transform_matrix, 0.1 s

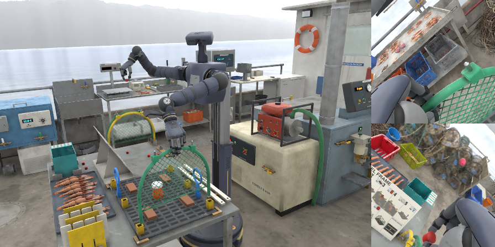R 501 -318 574, 0 0 -100, 100 9 0, 5, tips 15 33 124, 15 61 125, 7 45 64, -10 41 58, -22 41 52. L 587 612 359, 1 3 -100, -8 -100 -3, 0, tips 18 -50 120, 21 -64 128, 3 -60 127, -10 -40 66, -22 -39 59. Base. Camera 1055 1625 829, -45 -85 -29, -88 47 -3
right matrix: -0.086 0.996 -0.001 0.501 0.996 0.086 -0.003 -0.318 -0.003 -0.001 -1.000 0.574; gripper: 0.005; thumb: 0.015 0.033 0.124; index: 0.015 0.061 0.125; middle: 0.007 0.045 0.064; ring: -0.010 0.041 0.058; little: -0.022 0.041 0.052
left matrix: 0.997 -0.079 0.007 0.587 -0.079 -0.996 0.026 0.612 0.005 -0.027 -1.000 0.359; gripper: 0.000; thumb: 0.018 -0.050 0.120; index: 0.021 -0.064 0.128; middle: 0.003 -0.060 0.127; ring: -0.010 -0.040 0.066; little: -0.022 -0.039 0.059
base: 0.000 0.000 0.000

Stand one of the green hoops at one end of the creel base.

right matrix: -0.086 0.996 0.000 0.500 0.996 0.086 -0.002 -0.319 -0.002 -0.001 -1.000 0.574; gripper: 0.000; thumb: 0.015 0.041 0.122; index: 0.016 0.054 0.123; ring: -0.011 0.041 0.058; little: -0.021 0.040 0.053
left matrix: 0.997 -0.082 0.009 0.587 -0.082 -0.996 0.029 0.611 0.007 -0.030 -1.000 0.357; thumb: 0.018 -0.070 0.108; index: 0.021 -0.056 0.126; middle: 0.005 -0.052 0.125; little: -0.022 -0.040 0.059
